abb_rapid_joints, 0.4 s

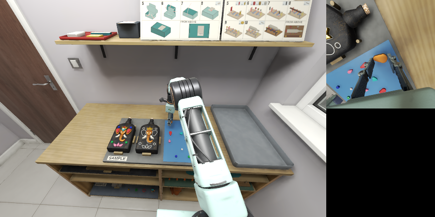R joints -16 59 -11 66 12 56 -72, 655 117 73, 0 1 -100, 97 -24 0, 47. Torso joints 387. Base. Camera 5 139 733, 77 4 -64, 5 -100 0
MoveAbsJ [-16.2,59.0,-11.0,65.6,12.0,56.3,-72.4], vmax, fine, tool0;
g_MoveTo 47.0;
Set_torso [386.6];
Set_base [0.0,0.0,0.0];

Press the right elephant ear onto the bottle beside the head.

MoveAbsJ [-20.6,49.7,-9.2,76.3,9.3,54.7,-75.5], vmax, fine, tool0;
g_MoveTo 41.5;
